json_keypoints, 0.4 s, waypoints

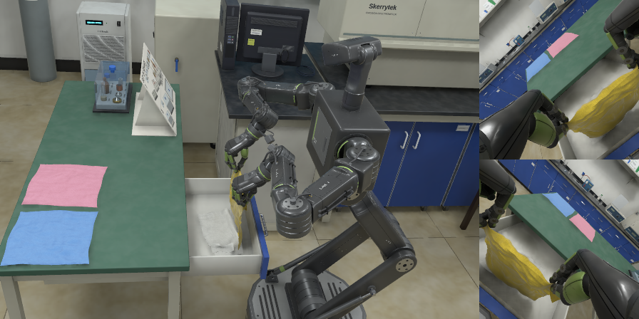R 363 -96 907, -1 1 -100, 99 14 -1, 0, tips 15 35 124, 25 45 124, 6 45 124, -10 43 56, -22 42 51. L 364 97 905, 1 -1 -100, -99 11 -1, 0, tips 18 -34 123, 25 -46 124, 5 -40 122, -10 -43 56, -22 -42 51. Base. Camera 626 1368 1918, -16 -82 -55, -99 13 9
{"right": {"points": [364.5, -97.1, 1027.0, 353.2, -97.8, 907.1, 373.0, -95.0, 906.9], "thumb": [15.5, 35.2, 124.1], "index": [24.9, 44.8, 123.9], "middle": [6.4, 45.1, 124.5], "ring": [-10.3, 43.1, 56.1], "little": [-22.0, 41.9, 50.9]}, "left": {"points": [362.7, 98.0, 1024.8, 353.9, 98.2, 904.7, 373.7, 96.1, 904.9], "thumb": [17.6, -34.5, 122.9], "index": [24.8, -46.4, 124.4], "middle": [5.4, -40.4, 121.6], "ring": [-10.0, -42.7, 55.7], "little": [-21.8, -41.6, 50.9]}, "base": [0.0, 0.0, 0.000]}

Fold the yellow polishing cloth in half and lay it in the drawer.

{"right": {"points": [380.4, -97.8, 1008.0, 369.0, -98.6, 888.1, 388.8, -95.8, 887.9], "thumb": [18.0, 64.0, 111.3], "index": [18.7, 34.4, 118.7], "middle": [4.0, 33.4, 117.0], "ring": [-10.4, 43.3, 56.0], "little": [-21.6, 41.9, 50.9]}, "left": {"points": [378.8, 97.7, 1006.1, 370.0, 97.9, 886.0, 389.9, 95.8, 886.2], "thumb": [18.0, -58.3, 113.3], "index": [18.7, -34.1, 118.9], "middle": [4.2, -34.3, 117.6], "ring": [-10.2, -42.4, 56.0], "little": [-21.2, -40.8, 51.6]}, "base": [-0.1, 0.0, 0.000]}
